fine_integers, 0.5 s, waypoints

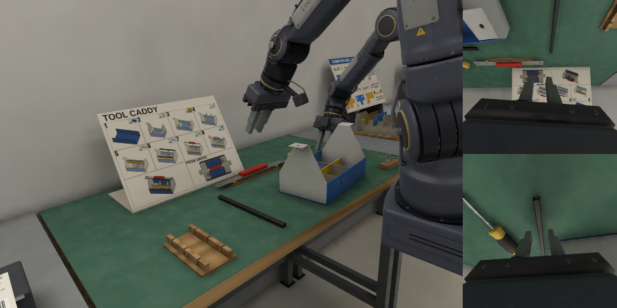R 563 -213 891, 1 43 -90, -100 0 -1, 31. L 480 220 1068, 50 3 -86, 7 100 7, 22. Base. Camera -103 781 1253, 74 -60 -30, -65 -76 -6
56285,-21329,89095,-19761,19746,4363,3103,48037,21956,106809,1136,26123,675,2205,0,0,0

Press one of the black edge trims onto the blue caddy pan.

56190,-16036,87823,-19758,19774,4350,2203,48043,22020,106793,1133,26133,669,2205,3,-2,0
